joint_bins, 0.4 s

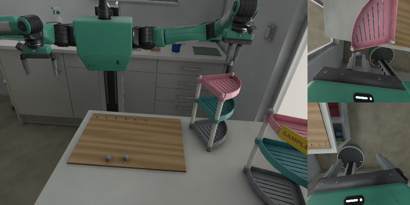R joints 111 59 -92 127 -71 97 -112, 434 -250 235, 0 0 -100, 0 -100 0, 110. L joints 125 73 -99 81 97 -116 2, 520 592 345, 0 -1 -100, -14 -99 1, 19. Torso joints 604. Base. Camera 1355 165 631, -85 10 -52, 9 99 5

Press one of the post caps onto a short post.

128 128 128 128 128 128 128 255 129 132 120 122 124 133 116 3 128 128 128 128
